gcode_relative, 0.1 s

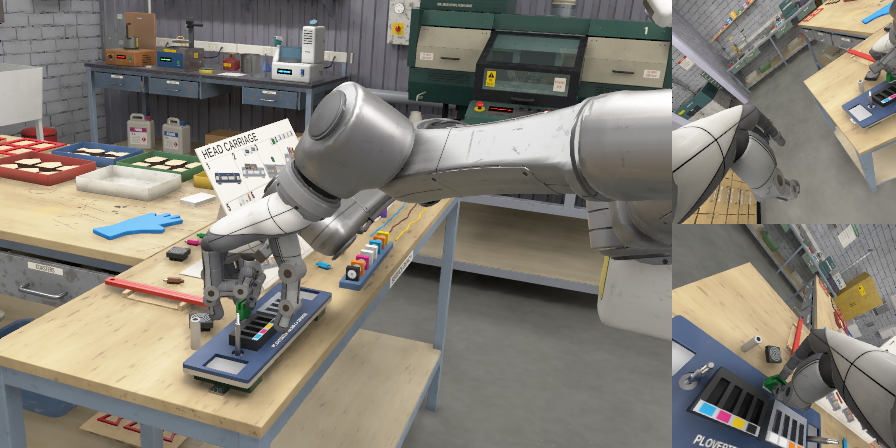R 653 206 72, 1 -26 -97, 100 2 0, 1, tips 17 40 134, 17 64 135, 7 49 68, -11 47 60. L 433 511 229, 0 0 -100, -97 -24 0, 37, tips 13 -14 134, 16 -88 136, 7 -47 80, -11 -43 71. Base. Camera 54 1060 551, 43 -85 -31, -88 -47 5

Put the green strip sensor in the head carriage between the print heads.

T1 G91 G1 X0.4 Y-0.9 Z-0.1 A-0.5 B-0.2 C1.0 S0.0
T2 G91 G1 X0.0 Y0.0 Z0.0 A0.0 B0.0 C0.0 S37.3
